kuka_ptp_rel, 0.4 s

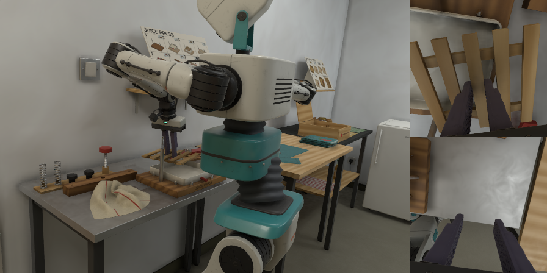R joints 118 106 -91 134 -77 113 -139, 235 -420 237, 0 0 -100, -17 -98 0, 50. L joints 101 -3 -112 88 -79 53 4, 400 -135 96, 3 -26 -97, 99 12 0, 19. Torso joints 360. Base. Camera -313 898 450, 47 -86 -21, -87 -49 7

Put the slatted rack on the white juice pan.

L: PTP_REL {A1 0.35, A2 1.53, A3 0.20, A4 4.29, A5 1.03, A6 -0.48, A7 -8.07}
L: GRIP(0.0)
